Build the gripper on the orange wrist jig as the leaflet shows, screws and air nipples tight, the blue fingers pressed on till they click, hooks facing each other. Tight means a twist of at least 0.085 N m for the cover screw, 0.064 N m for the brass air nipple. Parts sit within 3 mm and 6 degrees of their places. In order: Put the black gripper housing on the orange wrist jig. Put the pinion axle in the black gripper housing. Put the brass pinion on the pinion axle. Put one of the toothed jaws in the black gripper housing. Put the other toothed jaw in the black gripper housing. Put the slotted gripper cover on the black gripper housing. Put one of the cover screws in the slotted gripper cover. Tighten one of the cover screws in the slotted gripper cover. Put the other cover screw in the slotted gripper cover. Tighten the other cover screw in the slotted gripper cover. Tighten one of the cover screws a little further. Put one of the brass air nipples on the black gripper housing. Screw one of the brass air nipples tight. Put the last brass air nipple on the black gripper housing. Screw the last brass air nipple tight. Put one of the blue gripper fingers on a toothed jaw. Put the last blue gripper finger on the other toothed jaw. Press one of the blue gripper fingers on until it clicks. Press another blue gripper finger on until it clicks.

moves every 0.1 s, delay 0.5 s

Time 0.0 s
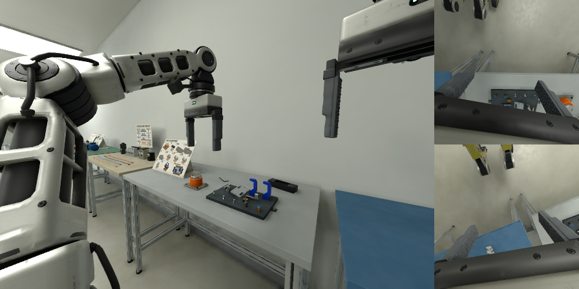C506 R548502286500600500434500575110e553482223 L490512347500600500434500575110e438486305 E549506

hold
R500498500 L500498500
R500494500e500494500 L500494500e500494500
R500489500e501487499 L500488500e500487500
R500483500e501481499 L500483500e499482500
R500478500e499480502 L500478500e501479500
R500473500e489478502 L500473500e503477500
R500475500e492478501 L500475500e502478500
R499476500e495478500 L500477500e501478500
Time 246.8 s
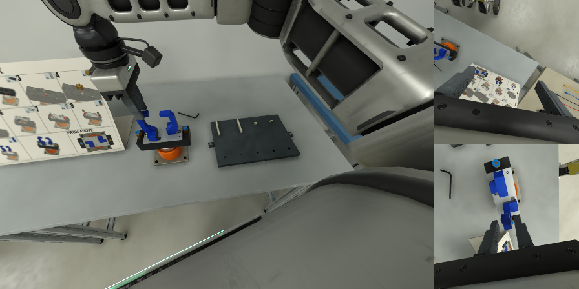C555 R453561322500600501514501401028e525507323 L383493257500600500408500460110e407468196 E477554

R501527500
R500527500
R500526500
R500524500
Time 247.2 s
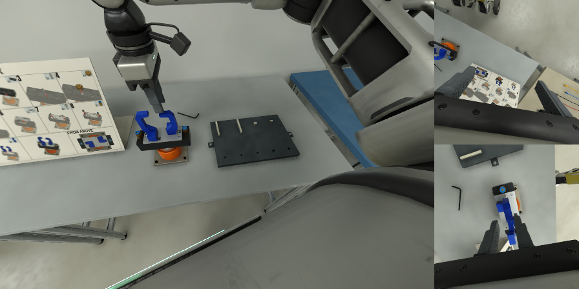C555 R466564323500600501514501401028e538508327 L383493257500600500408500460110e407468196 E477554

R500518500
hold
hold
hold
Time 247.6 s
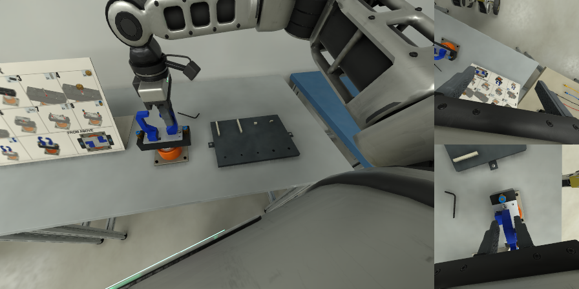C555 R467575323500600500514500401028e538514329 L383493257500600500408500460110e407468196 E477554

R500501500499500500472
Re501498500
hold
hold
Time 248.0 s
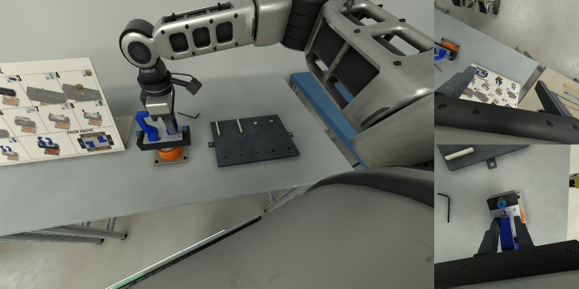C555 R467581323500600501514501401028e538517329 L383493257500600500408500460110e407468196 E477554

hold
R500500501
R500499501
R500499502
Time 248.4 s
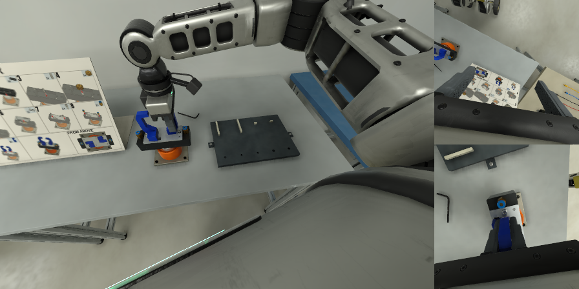C555 R467581323500600500514500401014e538517329 L383493257500600500408500460110e407468196 E477554

hold
hold
R500499499
R500500499
R500501499
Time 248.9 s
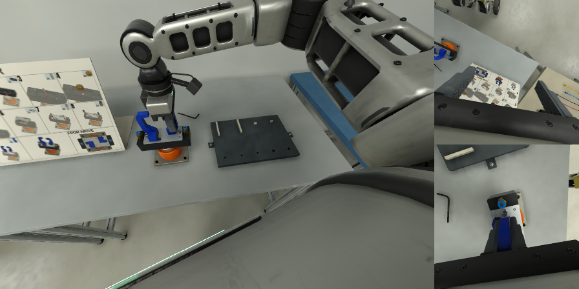C555 R467581323500600500514500401014e538517329 L383493257500600500408500460110e407468196 E477554

R500502499
R500502500
hold
hold
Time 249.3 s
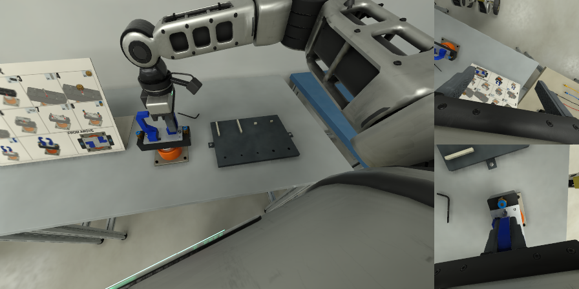C555 R467581323500600500514500401014e538517329 L383493257500600500408500460110e407468196 E477554

R500502500500500500540
R500502500500500500540
R500502500500500500540
R500502501500500500514
hold
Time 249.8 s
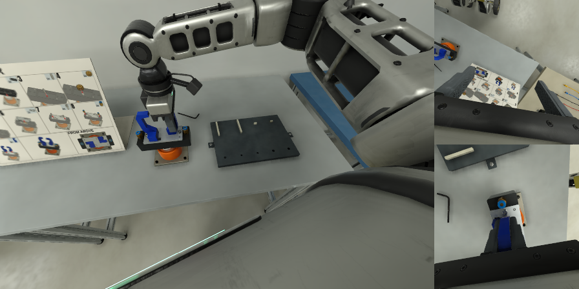C555 R467581323500600500514500401014e538517329 L383493257500600500408500460110e407468196 E477554

hold
R500493500
R500479500
R500464500
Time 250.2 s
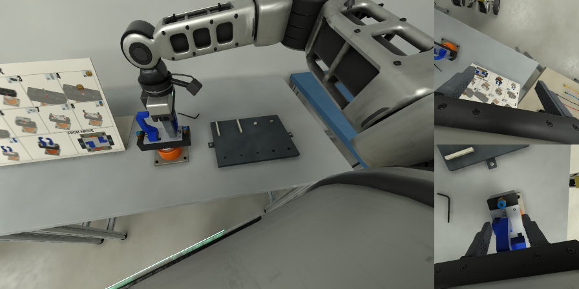C555 R467582323500600500514500401060e538517329 L383493257500600500408500460110e407468196 E477554

R500457500e501477495
R496455494
R490455485
R483458474
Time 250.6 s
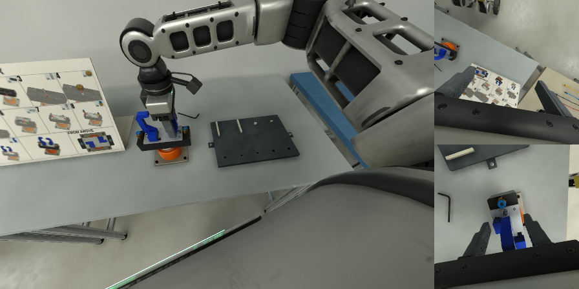C555 R467578323500600500514500401060e539515329 L383493257500600500408500460110e407468196 E477554

R477465465
R476479465
R481496472e478492490
R489505483
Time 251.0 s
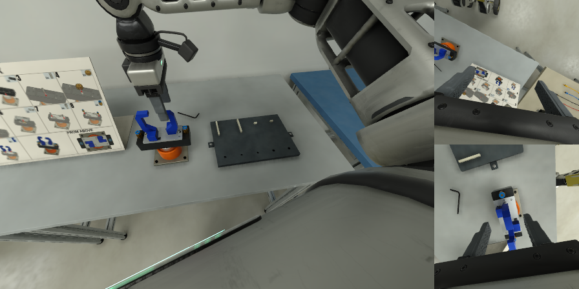C555 R465558321500600500514500401060e537505326 L383493257500600500408500460110e407467196 E477554

R496504492
hold
hold
hold
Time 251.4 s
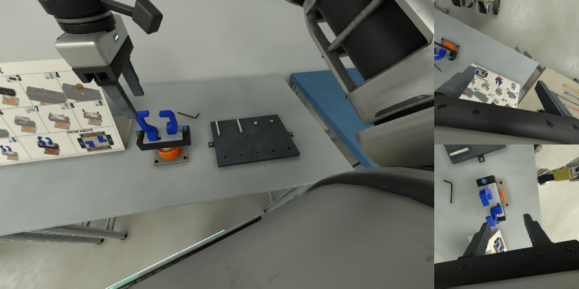C555 R456549307500600500514500401060e527499321 L383493257500600500408500460110e407467196 E477554

R508505513500500500468
R517510526
R524516536
R525521538
R520528529e521513509
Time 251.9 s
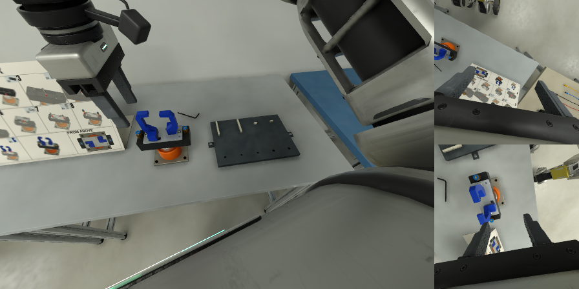C555 R455550305500600500514500401060e525499321 L383493257500600500408500460110e407468196 E477554

R512532518
R505531508
R502529502
R500527500
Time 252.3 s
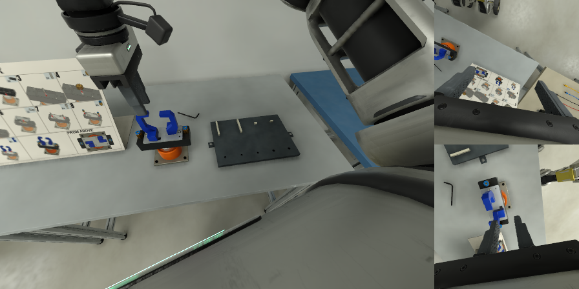C555 R464556318500600500514500401028e535504326 L383493257500600500408500460110e407468196 E477554

R500527500
R500525500
R500521500
R500512500
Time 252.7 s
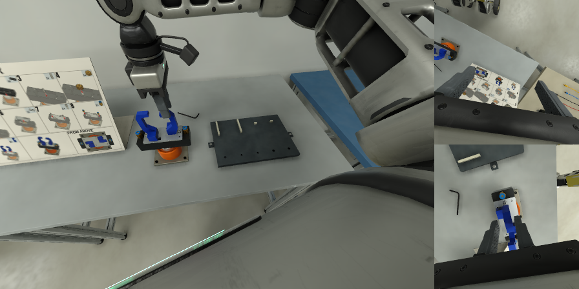C555 R467569323500600500514500401028e539511328 L383493257500600500408500460110e407468196 E477554

R500504500
hold
hold
R500501500500500500472
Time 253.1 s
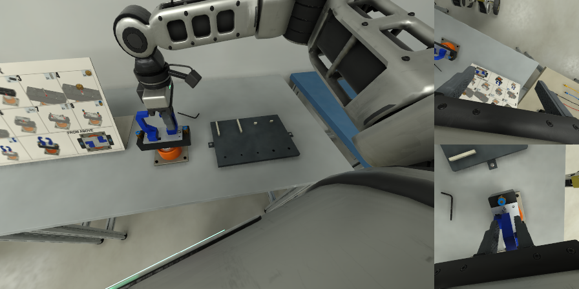C555 R467580323500600500514500401028e538516329 L383493257500600500408500460110e407468196 E477554

hold
hold
R500501499
R500500500
R500499501
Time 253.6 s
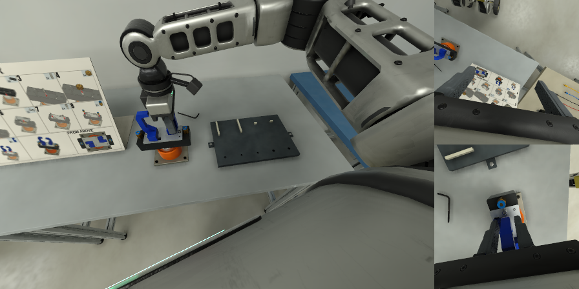C555 R467581323500600501514501401028e538517329 L383493257500600500408500460110e407468196 E477554

hold
R499499501
R499499501500500500500
hold
hold
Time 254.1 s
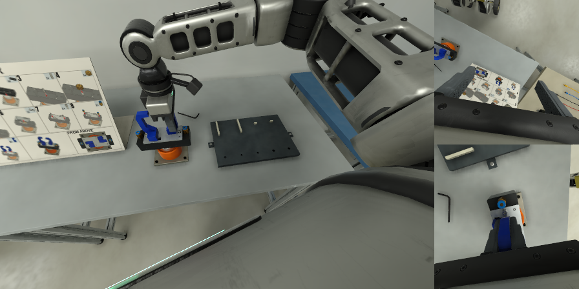C555 R467581323500600500514500401014e538517329 L383493257500600500408500460110e407468196 E477554

R500499499
R500500499
R500501499
R501503499
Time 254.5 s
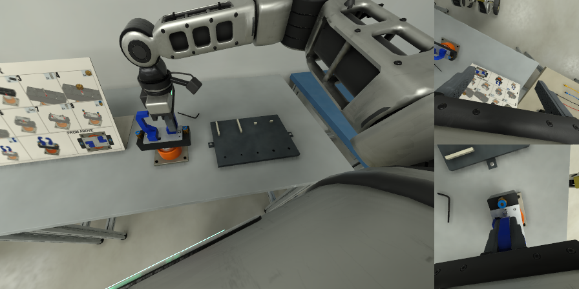C555 R467581324500600500514500401014e538517329 L383493257500600500408500460110e407468196 E477554

R500502500
hold
hold
R500502500500500500540
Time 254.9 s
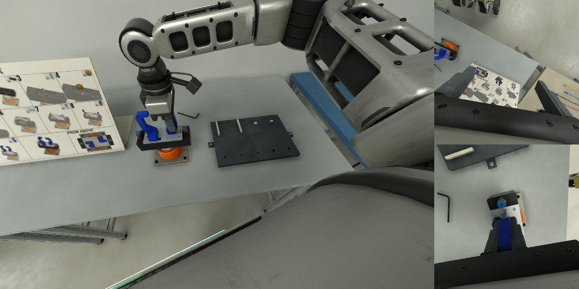C555 R467581323500600500514500401014e538517329 L383493257500600500408500460110e407468196 E477554

R500502500500500500540
R500502500499500500532
hold
R500500500500500500500
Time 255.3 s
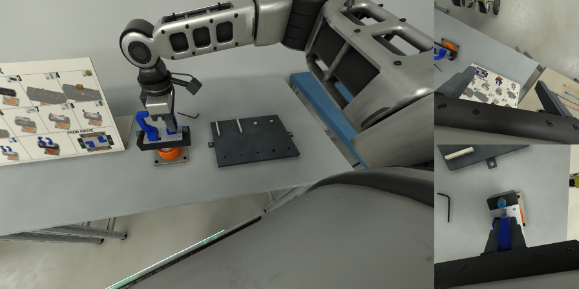C555 R467581323500600500514500401014e538517329 L383493257500600500408500460110e407468196 E477554

hold
R500497500
R500485500e499488498
R500470500
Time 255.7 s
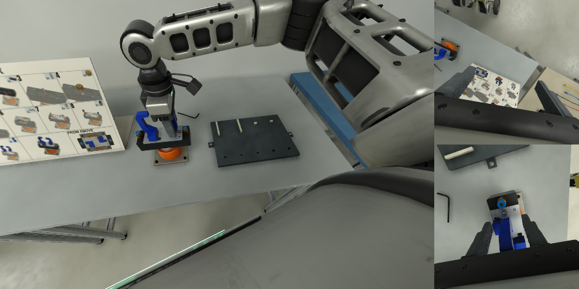C555 R467582323500600500514500401060e538517329 L383493257500600500408500460110e407468196 E477554

R500460500
R499456498
R494455490
R487456480
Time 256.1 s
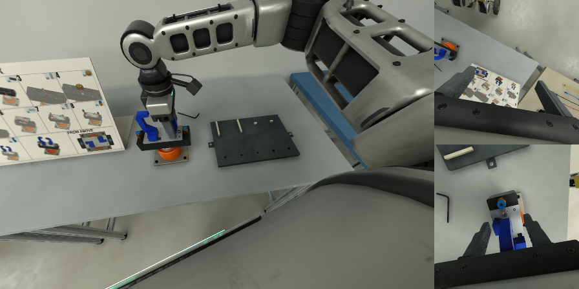C555 R467579323500600500514500401060e538515329 L382493257500600500408500460110e407468196 E477554

R479462469e476476487
R475471464
R478488468
R485502477
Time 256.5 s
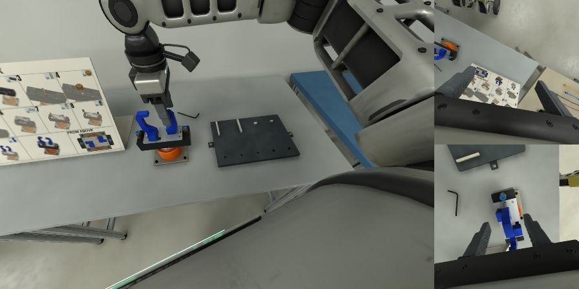C555 R466563323500600500514500401060e538507327 L383493257500600500408500460110e407467196 E477554

R493505488
R498502496
hold
hold
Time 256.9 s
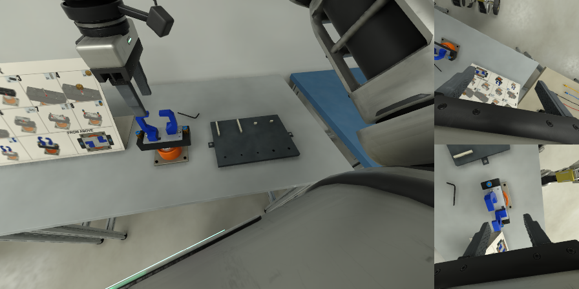C555 R458549310500600500514500401060e528499322 L383493257500600500408500460110e407468196 E477554

hold
hold
hold
hold
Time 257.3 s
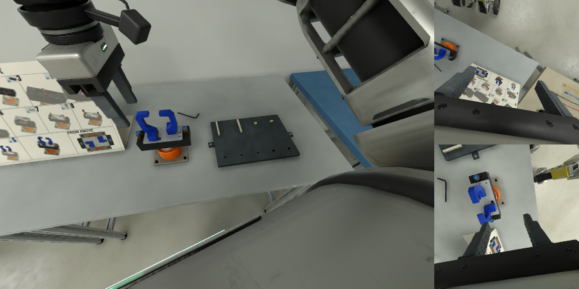C555 R455550305500600500514500401060e525500321 L383493257500600500408500460110e407468196 E477554

hold
hold
hold
hold
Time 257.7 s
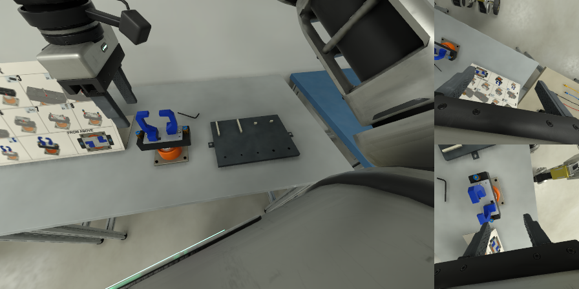C555 R455550305500600500514500401060e525500321 L383493257500600500408500460110e407468196 E477554

hold
hold
hold
hold
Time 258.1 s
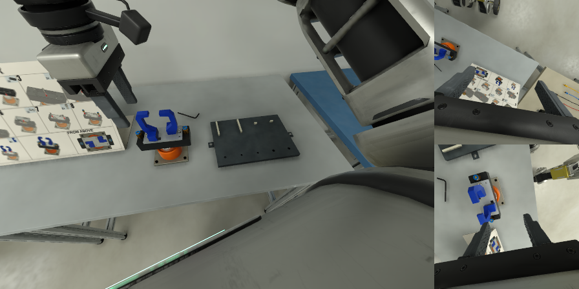C555 R455550305500600500514500401060e525500321 L383493257500600500408500460110e407468196 E477554

done
